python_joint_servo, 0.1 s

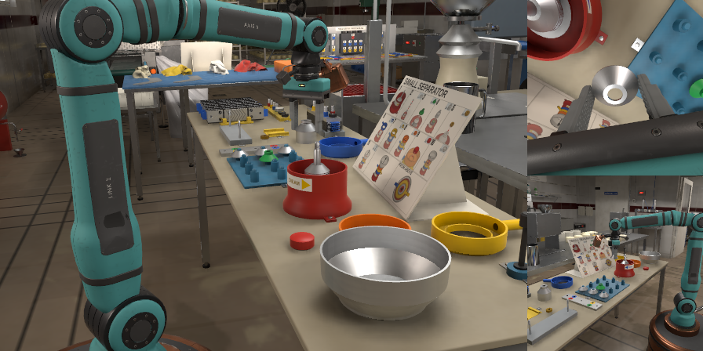R joints -5 -6 105 1 81 -19, 593 45 160, 0 1 -100, -40 92 1, 57. Camera -234 -986 445, 53 79 -30, 83 -56 -3
arm.servo_j([-0.081, -0.105, 1.835, 0.009, 1.406, -0.330])
arm.gripper.move(0.057)

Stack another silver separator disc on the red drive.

arm.servo_j([0.028, -0.161, 1.858, 0.002, 1.444, -0.437])
arm.gripper.move(0.052)
